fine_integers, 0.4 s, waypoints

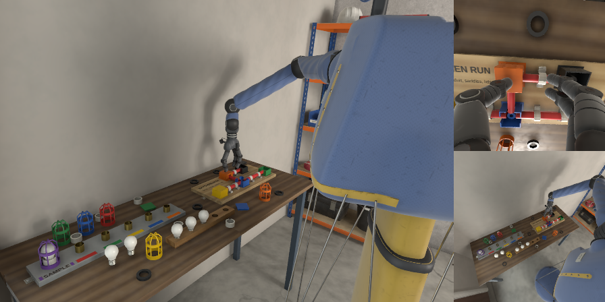R 575 -683 81, -3 -1 -100, -44 -90 2, 66, tips 0 -45 178, 15 43 178, -15 43 178. Base. Camera 239 964 744, 21 -92 -32, -97 -23 5
57483,-68347,8128,30437,-7091,-382,6580,0,-4505,17790,1517,4322,17812,-1517,4327,17798,0,0,0

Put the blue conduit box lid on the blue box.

56352,-65282,10908,29633,-9500,-411,7599,0,-5004,17712,1517,4722,17812,-1517,4727,17798,2,8,5
